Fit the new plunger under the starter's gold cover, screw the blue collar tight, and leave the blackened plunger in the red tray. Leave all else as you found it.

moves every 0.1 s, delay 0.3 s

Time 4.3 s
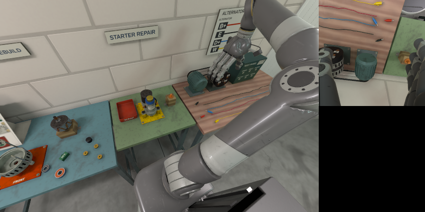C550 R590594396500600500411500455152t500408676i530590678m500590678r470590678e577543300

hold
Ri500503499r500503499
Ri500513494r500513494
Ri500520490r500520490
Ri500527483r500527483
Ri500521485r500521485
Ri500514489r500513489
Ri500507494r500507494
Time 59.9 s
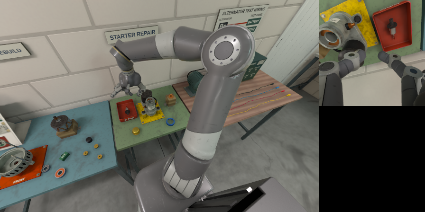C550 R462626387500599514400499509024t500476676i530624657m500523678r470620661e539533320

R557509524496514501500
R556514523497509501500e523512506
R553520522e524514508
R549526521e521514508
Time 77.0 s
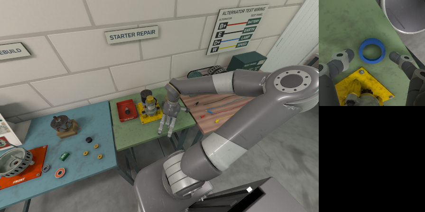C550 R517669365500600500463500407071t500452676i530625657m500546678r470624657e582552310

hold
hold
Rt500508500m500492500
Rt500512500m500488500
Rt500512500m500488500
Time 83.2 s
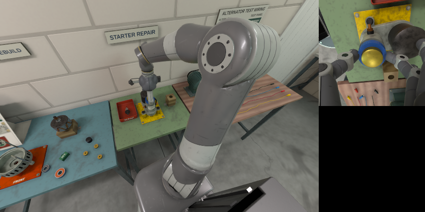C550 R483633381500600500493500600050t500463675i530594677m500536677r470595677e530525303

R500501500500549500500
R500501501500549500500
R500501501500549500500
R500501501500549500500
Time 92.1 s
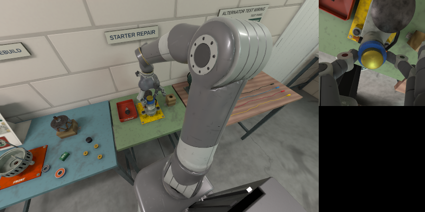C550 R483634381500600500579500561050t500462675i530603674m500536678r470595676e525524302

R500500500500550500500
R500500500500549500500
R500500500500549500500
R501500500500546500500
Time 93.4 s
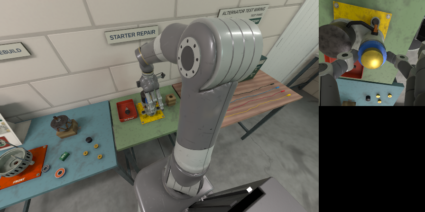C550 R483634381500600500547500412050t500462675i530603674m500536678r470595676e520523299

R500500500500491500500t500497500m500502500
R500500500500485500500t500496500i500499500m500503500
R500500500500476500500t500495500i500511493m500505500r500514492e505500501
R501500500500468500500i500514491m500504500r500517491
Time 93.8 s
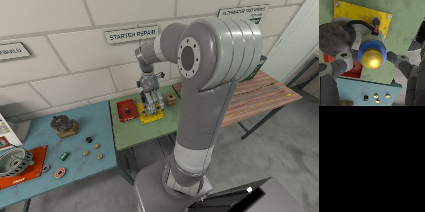C550 R483634381500600500551500414056t500460676i530603674m500539678r470595676e520523299

R501500500500460500500i500512491m500502500r500516490
R499500499500454500500i500508494r500515489
R500500499500451500500i500509492r500513490
R501500500500451500500i500508493e507501503
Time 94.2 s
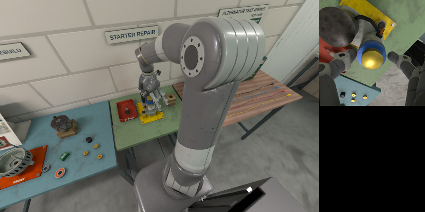C550 R483634381500600500582500442064t500456675i530613667m500543678r470609669e521523300

R500500500500451500500r500505496
R500500501500451500500
R500500500500450500500
R500500500500451500500
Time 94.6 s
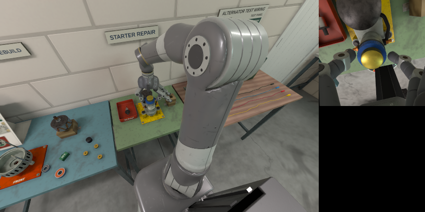C550 R483634381500600500599500513065t500455675i530619662m500543678r470623658e523523301

R500500500500451500500e510502504
R500500500500450500500
R501499500500449500500
R500500499500449500500
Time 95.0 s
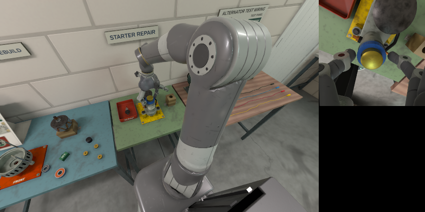C550 R483634381500600500562500578065t500455675i530619662m500543678r470624657e525524301

R500500500500449500500e515504508
R500500500499448500500
R501500501500447500500
R499500500500446500500e519507510
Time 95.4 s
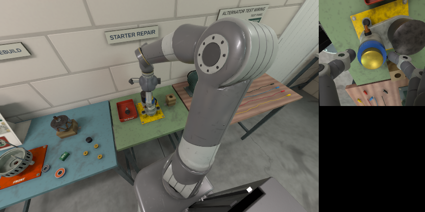C550 R483634381500600501489499599065t500455675i530619662m500543678r470624657e530524303

R499500499500446500500
R501500501500447500500
R501500500500447499500e522512514
R500500500500446500500
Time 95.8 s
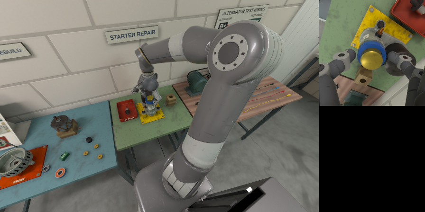C550 R483634381500600500419500559065t500455675i530619662m500543678r470624657e538527307

R500500500500447500500
R500500500500449500500
R499500500500449499500
R500500500500449499500
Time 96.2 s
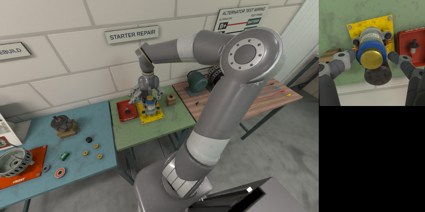C550 R483634381499600500402499480065t500455675i530620662m500543678r470624657e548532313

R500500500500449500500e517514513
R500500500500449500500
R500500500500453500500
R500500500500460500500
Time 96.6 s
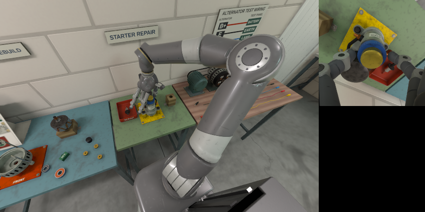C550 R483634381500600500445500416065t500455675i530620662m500543678r470624657e555537318

R500500500500472500500
R500500500500488500500
hold
hold
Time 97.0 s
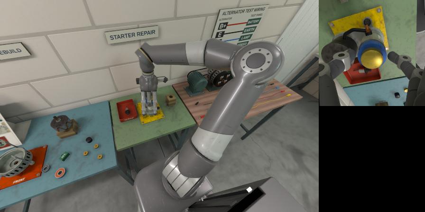C550 R483634381500600500509500400065t500455675i530620662m500543678r470624657e561543323

hold
Rt500508500i500505495m500492500
Rt500503500m500495500
Rt500513498i500502498m500481496r500496504
Rt500505500i500505495m500500501r500501499
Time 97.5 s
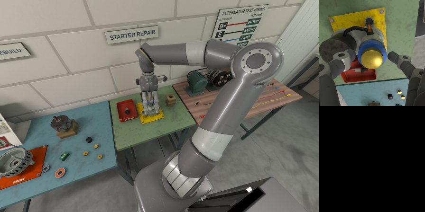C550 R483634381500600500514500401065t500455675i530620662m500543678r470624657e561543323

Ri500505495m500494499r500500499
R500500500t500515497i500503497m500475494r500498502
Rt500526492i500499501m500458484r500492506
Rt500530490i500496503m500454481
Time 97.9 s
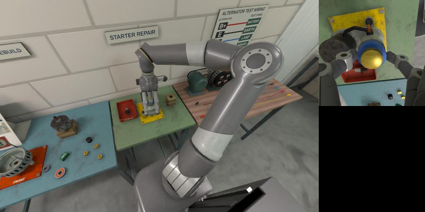C550 R483634381500600500514500401054t500461675i530618662m500538678r470623659e561543323

R500500500500507500500t500531490i500495504m500454481r500492506
R500500500500521500500t500530490i500494504r500492505e497497498
R500500500500534500500i500494504m500455482r500492505
R500500500500543500500t500529491i500495503m500456483r500492505
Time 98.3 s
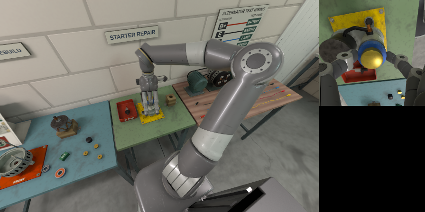C550 R483634381500600500514500401051t500462675i530616665m500536678r470617663e561543323

R500500500500548500500i500494504r500492505
R500500500500550500500t500528491i500494504m500457483r500492505
R500500500500551500500r500492504e486488489
R500500500500552500500i500499501r500492504
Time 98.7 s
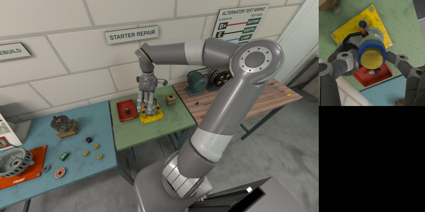C550 R483634381500600500467500405051t500462675i530609669m500536678r470608669e558540321

R500500500500552500500
R500500500500553500500i500502499
R500500500500554500500i500503498r500498501e481489488
R500500500500554500500
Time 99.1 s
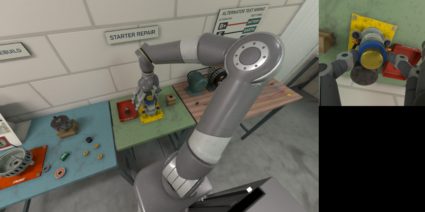C550 R483634381500600500410500456051t500462675i530604673m500536678r470598675e551535316

R500500500500554500500
R500500500500554500500
R500500500500553500500e481493490
R500500500500552500500
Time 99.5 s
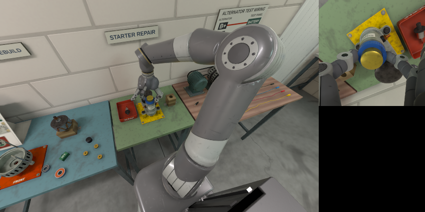C550 R483634381500600500407500536051t500462675i530606672m500536678r470595676e542529310

R500500500500552500500
R500500500500552500500e487496494
R500500500500552500500
R500500500500551500500
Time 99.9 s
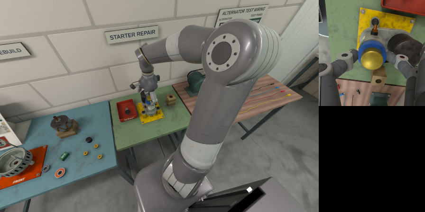C550 R483634381500600500463500593051t500462675i530605672m500536678r470595676e533525305

R500500500500549500500
R500500500500549500500
R500500500500549500500e496499498
R500500500500549500500
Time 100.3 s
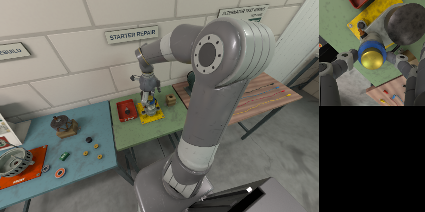C550 R483634381500600500541500591051t500462675i530605672m500536678r470595676e527524302

R500500500500549500500
R500500500500549500500
R501500500500549500500
R500500500500549500500
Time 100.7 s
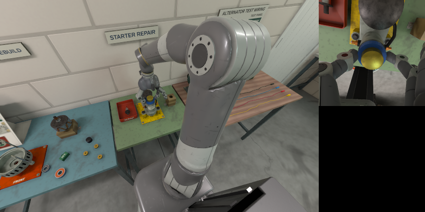C550 R483634381500600500593500538051t500462675i530605672m500536678r470595676e524523301

R500500500500550500500
R500500500500549500500e499500499
R500500500500543500500
R500500500500534500500
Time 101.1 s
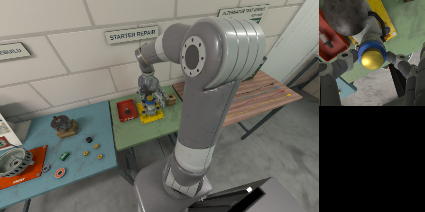C550 R483634381500600500593500464051t500462675i530605672m500536678r470595676e522523300

R500500500500520500500
hold
hold
Rt500523494m500464488
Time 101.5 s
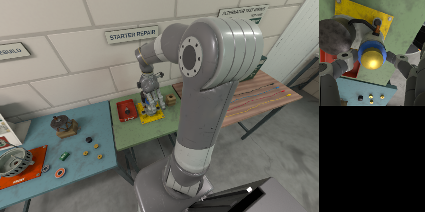C550 R483634381500600500552500415051t500462675i530605672m500536678r470595676e521523300

R500500500500499500500t500509498i500501499m500486497
R500500500500498500500t500499500i500501500m500501500
R500500500500496500500t500498500i500501500m500502500
R500500500500491500500t500497500m500502500
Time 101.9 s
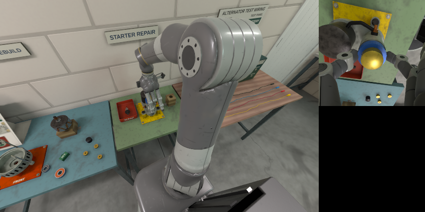C550 R483634381500600500547500412051t500462675i530605672m500536678r470595676e521523300

R500500500500485500500t500496500m500503500
R500500500500476500500t500494500i500508494m500505500r500514493
R500500499500468500500t500496500i500512492m500504500r500520489
R500500499500460500500i500516488m500502500r500519488e505500501
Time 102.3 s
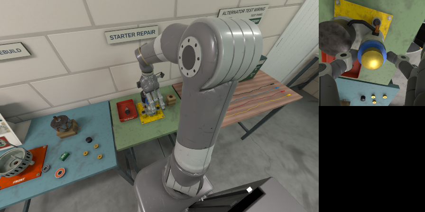C550 R483634381500600500556500417057t500459675i530605672m500539678r470595676e521523300

R500500500500453500500r500514490
R501500501500451501500r500511491
R500500500500451501500i500505496r500508493
R500500500500451500500i500505496r500505496
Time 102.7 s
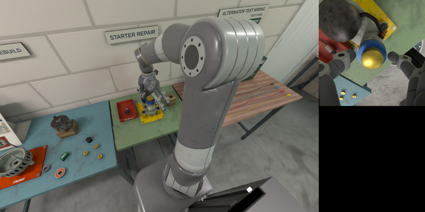C550 R483634381500600500591500458065t500455675i530616664m500543678r470614665e522523300

R500500500500450500500e507501503
R500500500500450500500
R501500500500451500500i500502498
R500500500500451500500e509502503
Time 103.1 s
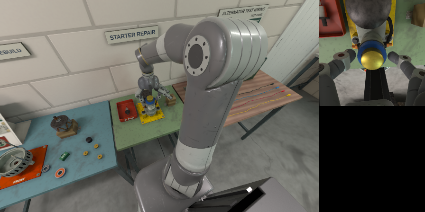C550 R483635381500600500597500523065t500455675i530623659m500543678r470624658e523523301

R500500500500450500500
R501499500500449500500i500503497
R499499499500449500500e512503506
R500500500500449500500
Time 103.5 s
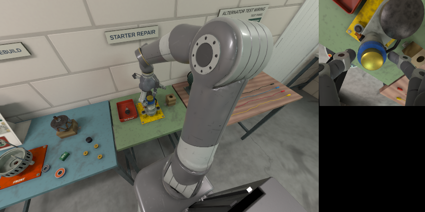C550 R483635381500600500545500589065t500455675i530623659m500543678r470625657e527524302

R501500501500448500500
R500500500500447500500e517506509
R499500499500446500500
R501500500500447500500
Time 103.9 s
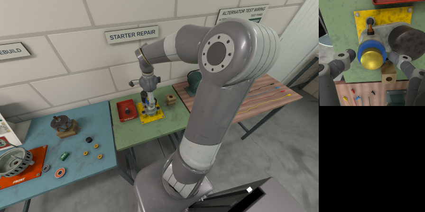C550 R483634381500600500468500595065t500455675i530622659m500543678r470625657e532525304

R500500500500446500500e522510514
R500500500500446500500
R500500501500447499500
R500500500500447499500e520514515
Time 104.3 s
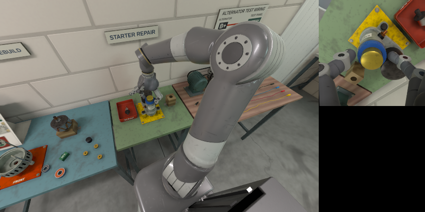C550 R483634381500600500409499541065t500455675i530622659m500543678r470625657e540528308

R499500500500448500500
R501501500500449500500
R501500500500449500500
R499500500500454500500
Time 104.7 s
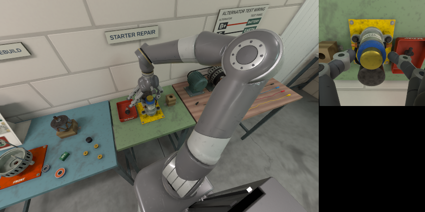C550 R483634381500600500408500460065t500455675i530622659m500543678r470625657e550533315

R500500500500462499500
R500500500500476499500
R499500500500490500500
hold
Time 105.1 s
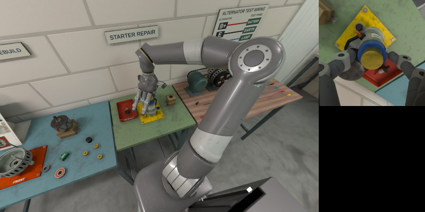C550 R483634381500600500459500409065t500455675i530622659m500543678r470625657e557539320

hold
Rt500506500i500502498m500494500
Rt500503500m500497500
Rt500509499i500501499m500486498r500498501
Rt500504500i500503497m500496500r500500499
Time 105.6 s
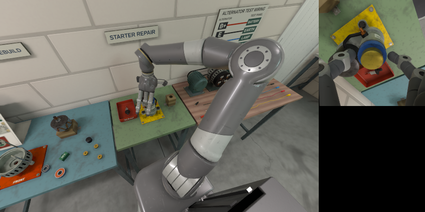C550 R483634381500600500473500404065t500455675i530622659m500543678r470625657e558540321

Rt500504500m500501500r500501499
Rt500509499i500502498m500485497r500499501
Rt500520495i500499501m500466489r500495504
Rt500529491i500495504m500453481r500493506
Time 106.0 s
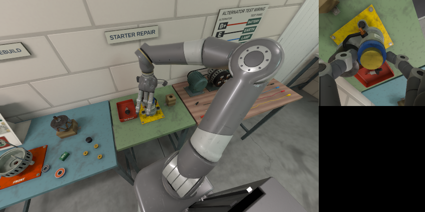C550 R483634381500600500473500404054t500460675i530621660m500537678r470623658e558540321

R500500500500504500500i500493505r500492506e501501501
R500500500500517500500t500531490i500492506m500454481r500492506e498498498
R500500500500530500500t500530491i500492505m500455482r500492506
R500500500500542500500t500529491i500492505m500456483r500492505
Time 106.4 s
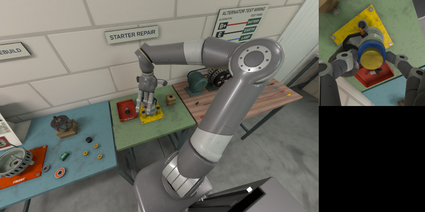C550 R483634381500600500473500404051t500462675i530618663m500536678r470620661e558540321

R500500500500549500500i500493504m500457483r500492505
R500500500500551500500t500528491i500493504r500492505
R500500500500552500500i500493504r500492505e484488488
R500500500500553500500i500494503m500458484r500492504
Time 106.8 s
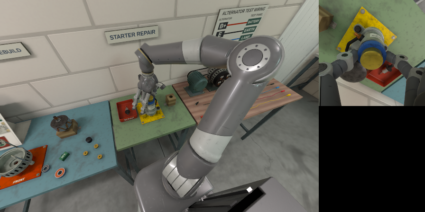C550 R483634381500600500435500424050t500462675i530608670m500536678r470610668e555537319

R500500500500554500500
R500500500500554500500i500497501r500495502
R500500500500554500500i500497501r500497502e481490488
R500500500500554500500
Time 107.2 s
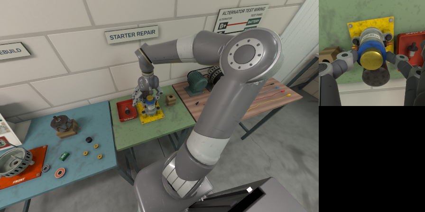C550 R483635381500600500400500494050t500462675i530600674m500536678r470600674e547532313

R500500500500554500500
R500500500500550500500e484494491
R500500500500544500500
R500500500500539500500
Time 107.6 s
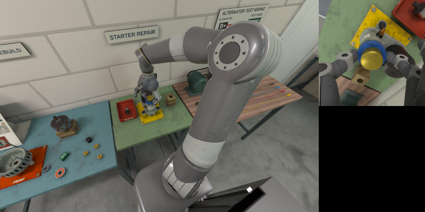C550 R483635381500600500428500570050t500462675i530596676m500536678r470596676e537527308

R500500500500537500500i500499500r500500499
R500500500500538500500e493498497
R500500500500539500500
R501500500500537500500
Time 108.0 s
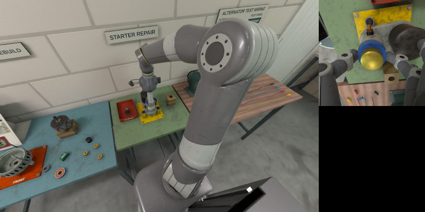C550 R483635381500600500490500599050t500462675i530596676m500536678r470595677e531525304

R500500500500532500500
R500500500500525500500
R500500500500517500500
R501500500500513500500m500457483
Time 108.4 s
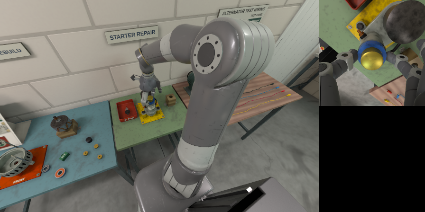C550 R483635381500600500544500590051t500462675i530594676m500536678r470595676e527524303

R499500501500511500500
R499500501500510500500
R500500500500510500500
R501500500500514500500
